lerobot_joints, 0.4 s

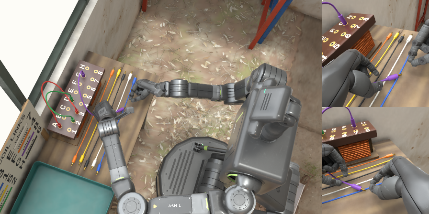R joints 9 12 -22 121 -5 -69 77, 488 -103 57, 39 54 -74, 82 -58 1, 0, tips 15 42 124, 17 53 125, 6 44 69, -10 41 61, -21 40 55. L joints 79 24 -92 79 83 -38 24, 546 -22 52, -20 -27 -94, -80 59 0, 5, tips 15 -32 124, 16 -62 126, 6 -43 74, -10 -40 66, -22 -39 59. Torso joints 256. Base. Camera 341 439 1509, 1 -35 -94, -94 -32 10
{"right_j1.pos": 9.3, "right_j2.pos": 12.0, "right_j3.pos": -21.7, "right_j4.pos": 120.8, "right_j5.pos": -4.5, "right_j6.pos": -69.5, "right_j7.pos": 76.6, "right_grip.pos": 0, "right_thumb_x.pos": 15.0, "right_thumb_y.pos": 42.2, "right_thumb_z.pos": 123.9, "right_index_x.pos": 17.1, "right_index_y.pos": 53.5, "right_index_z.pos": 125.4, "right_middle_x.pos": 6.4, "right_middle_y.pos": 43.6, "right_middle_z.pos": 68.5, "right_ring_x.pos": -10.3, "right_ring_y.pos": 41.0, "right_ring_z.pos": 60.7, "right_little_x.pos": -21.4, "right_little_y.pos": 40.3, "right_little_z.pos": 55.0, "left_j1.pos": 78.9, "left_j2.pos": 24.3, "left_j3.pos": -92.2, "left_j4.pos": 78.9, "left_j5.pos": 82.7, "left_j6.pos": -38.1, "left_j7.pos": 23.6, "left_grip.pos": 5, "left_thumb_x.pos": 15.2, "left_thumb_y.pos": -32.3, "left_thumb_z.pos": 123.9, "left_index_x.pos": 15.7, "left_index_y.pos": -61.7, "left_index_z.pos": 125.7, "left_middle_x.pos": 6.5, "left_middle_y.pos": -43.3, "left_middle_z.pos": 74.2, "left_ring_x.pos": -9.6, "left_ring_y.pos": -40.2, "left_ring_z.pos": 66.3, "left_little_x.pos": -21.6, "left_little_y.pos": -39.3, "left_little_z.pos": 59.3, "t1.pos": 256.2, "forward.pos": 0.0, "left.pos": 0.0, "turn_left.pos": 0.0}

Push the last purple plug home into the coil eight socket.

{"right_j1.pos": 9.6, "right_j2.pos": 11.9, "right_j3.pos": -23.9, "right_j4.pos": 117.0, "right_j5.pos": -6.6, "right_j6.pos": -66.7, "right_j7.pos": 79.9, "right_grip.pos": 0, "right_thumb_x.pos": 15.4, "right_thumb_y.pos": 46.5, "right_thumb_z.pos": 122.6, "right_index_x.pos": 16.9, "right_index_y.pos": 50.4, "right_index_z.pos": 124.6, "right_middle_x.pos": 6.4, "right_middle_y.pos": 43.6, "right_middle_z.pos": 68.7, "right_ring_x.pos": -10.0, "right_ring_y.pos": 40.8, "right_ring_z.pos": 60.7, "right_little_x.pos": -21.0, "right_little_y.pos": 40.2, "right_little_z.pos": 55.1, "left_j1.pos": 79.0, "left_j2.pos": 24.3, "left_j3.pos": -92.2, "left_j4.pos": 79.0, "left_j5.pos": 82.7, "left_j6.pos": -38.1, "left_j7.pos": 23.7, "left_grip.pos": 6, "left_thumb_x.pos": 15.3, "left_thumb_y.pos": -32.2, "left_thumb_z.pos": 123.9, "left_index_x.pos": 15.6, "left_index_y.pos": -61.2, "left_index_z.pos": 124.9, "left_middle_x.pos": 5.6, "left_middle_y.pos": -43.3, "left_middle_z.pos": 73.8, "left_ring_x.pos": -9.6, "left_ring_y.pos": -40.2, "left_ring_z.pos": 66.4, "left_little_x.pos": -21.5, "left_little_y.pos": -39.4, "left_little_z.pos": 59.2, "t1.pos": 256.1, "forward.pos": 0.1, "left.pos": 0.0, "turn_left.pos": 0.0}
